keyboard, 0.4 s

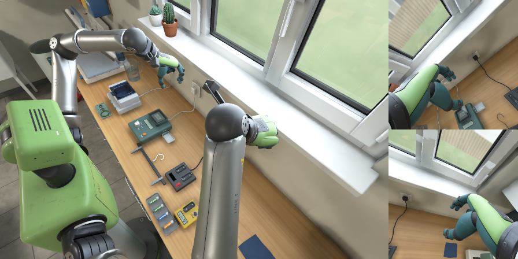R 150 433 321, 2 97 24, 92 -11 37, 59, tips 15 9 124, 24 82 126, 6 84 125, -10 40 66, -22 39 60. L -92 503 658, -2 100 2, -86 0 -51, 59, tips 15 -9 124, 24 -82 126, 6 -84 125, -10 -40 66, -21 -39 60. Camera 981, 0 77 63, 100 0 0

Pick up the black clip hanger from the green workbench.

R> f17 w11 i13 e7 l1 x20 thumb 0 2 0 index 0 -2 0 middle 0 -4 0 ring -1 0 0 little 1 0 0 L> a19 f83 s41 i1 q1 j1 x22 thumb 0 -5 0 index 0 7 0 middle 0 9 0
